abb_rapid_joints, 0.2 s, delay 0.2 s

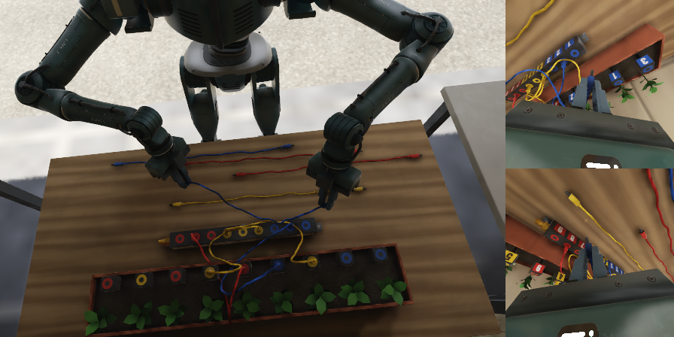R joints 61 50 -75 122 55 -74 11, 441 -138 966, 36 21 -91, -82 53 -21, 11. L joints 83 52 -88 103 66 -67 9, 550 226 1015, 44 -8 -89, 66 70 27, 11. Torso joints 470. Base. Camera 752 58 1729, -40 -1 -92, 8 100 -4
T_ROB_R: MoveAbsJ [60.7,50.0,-74.6,121.7,54.6,-74.0,10.7], vmax, fine, tool0;
T_ROB_R: g_MoveTo 10.5;
T_ROB_L: MoveAbsJ [82.6,52.3,-88.5,103.0,66.1,-67.1,8.7], vmax, fine, tool0;
T_ROB_L: g_MoveTo 11.3;
Set_torso [470.5];
Set_base [0.0,0.0,0.0];

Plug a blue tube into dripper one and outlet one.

T_ROB_R: MoveAbsJ [54.1,43.7,-72.4,120.8,40.4,-65.7,25.0], vmax, fine, tool0;
T_ROB_R: g_MoveTo 0.0;
T_ROB_L: MoveAbsJ [77.8,56.6,-84.4,100.2,60.6,-53.7,16.9], vmax, fine, tool0;
T_ROB_L: g_MoveTo 0.0;
Set_base [0.0,0.2,0.0];
